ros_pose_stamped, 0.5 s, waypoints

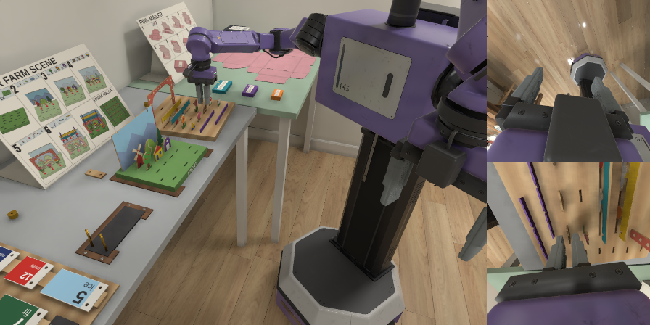R 319 -525 68, 0 0 -100, 69 -73 0, 16. L 459 365 306, 0 0 -100, 0 -100 0, 94. Base. Camera 800 476 595, -44 -67 -59, -84 55 0
right_pose: {position: {x: 0.3188, y: -0.5247, z: 0.0682}, orientation: {x: 0.929, y: 0.369, z: -0.002, w: 0.000}}
right_gripper: {position: 0.0159}
left_pose: {position: {x: 0.4594, y: 0.3653, z: 0.3063}, orientation: {x: -1.000, y: 0.000, z: 0.000, w: 0.000}}
left_gripper: {position: 0.0940}
base: {forward: 0.0000, left: 0.0000, turn_left: 0.000}

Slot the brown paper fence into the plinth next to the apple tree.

right_pose: {position: {x: 0.3171, y: -0.5252, z: 0.0421}, orientation: {x: 0.929, y: 0.370, z: -0.002, w: 0.000}}
right_gripper: {position: 0.0000}
left_pose: {position: {x: 0.4596, y: 0.3654, z: 0.3061}, orientation: {x: -1.000, y: 0.000, z: 0.000, w: 0.000}}
